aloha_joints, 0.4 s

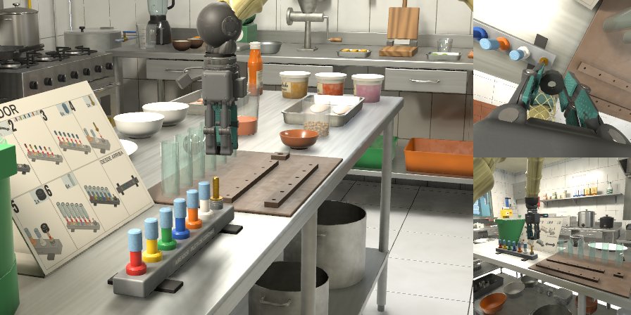R joints 145 15 18 105 -30 -49 -135, 730 -191 1041, -1 -1 -100, -30 -95 1, 39. Torso joints 623. Base. Camera 803 1325 1388, -6 -97 -24, -100 7 -1
[2.536, 0.269, 0.306, 1.824, -0.532, -0.861, -2.354, 0.35, 0.623, 0.000, 0.000, 0.000]

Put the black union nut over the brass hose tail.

[2.501, 0.255, 0.350, 1.782, -0.539, -0.880, -2.398, 0.00, 0.623, 0.000, 0.000, 0.000]
